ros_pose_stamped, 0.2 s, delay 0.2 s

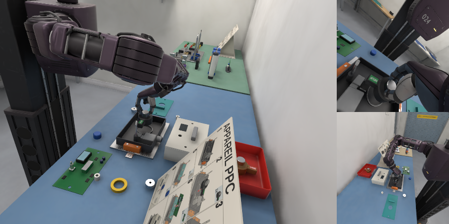R 328 -60 955, 0 0 -100, -94 34 0, 20, tips 13 22 104, 20 54 105, 4 55 105, -8 36 47, -18 35 42. Base. Camera 423 -721 1358, -1 86 -50, 99 8 11
pose: {position: {x: 0.3279, y: -0.0597, z: 0.9551}, orientation: {x: 0.576, y: -0.818, z: -0.001, w: 0.002}}
gripper: {position: 0.0199}
thumb: {thumb_x: 0.0127, thumb_y: 0.0223, thumb_z: 0.1042}
index: {index_x: 0.0197, index_y: 0.0545, index_z: 0.1051}
middle: {middle_x: 0.0043, middle_y: 0.0551, middle_z: 0.1055}
ring: {ring_x: -0.0084, ring_y: 0.0358, ring_z: 0.0471}
little: {little_x: -0.0182, little_y: 0.0352, little_z: 0.0425}
base: {forward: 0.0000, left: 0.0000, turn_left: 0.000}

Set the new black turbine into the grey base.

pose: {position: {x: 0.3282, y: -0.0594, z: 0.9312}, orientation: {x: 0.590, y: -0.807, z: 0.012, w: 0.011}}
gripper: {position: 0.0051}
thumb: {thumb_x: 0.0159, thumb_y: 0.0502, thumb_z: 0.0932}
index: {index_x: 0.0179, index_y: 0.0409, index_z: 0.1002}
middle: {middle_x: 0.0043, middle_y: 0.0405, middle_z: 0.0993}
ring: {ring_x: -0.0085, ring_y: 0.0360, ring_z: 0.0470}
little: {little_x: -0.0179, little_y: 0.0352, little_z: 0.0424}
base: {forward: -0.0001, left: 0.0001, turn_left: 0.000}
